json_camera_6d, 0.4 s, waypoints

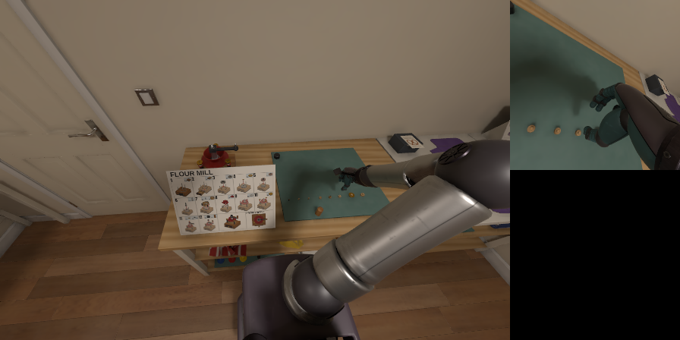R 423 69 819, 1 65 76, 26 -74 62, 37, tips 15 21 124, 24 74 126, 7 73 125, -10 40 66, -21 39 60. Base. Camera 759, 0 -65 -76
{"arm": {"position": [0.423, 0.069, 0.819], "rotation": [-0.966, -0.193, 0.174, 0.260, -0.736, 0.625], "gripper": 0.037, "thumb": [0.015, 0.021, 0.124], "index": [0.024, 0.074, 0.126], "middle": [0.007, 0.073, 0.125], "ring": [-0.010, 0.040, 0.066], "little": [-0.021, 0.039, 0.060]}, "base": [0.000, 0.000, 0.000]}

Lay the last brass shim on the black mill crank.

{"arm": {"position": [0.490, 0.101, 0.834], "rotation": [-0.957, -0.220, 0.190, 0.291, -0.728, 0.620], "gripper": 0.038, "thumb": [0.015, 0.021, 0.124], "index": [0.023, 0.073, 0.126], "middle": [0.007, 0.074, 0.125], "ring": [-0.010, 0.040, 0.066], "little": [-0.021, 0.039, 0.060]}, "base": [0.000, 0.000, 0.000]}
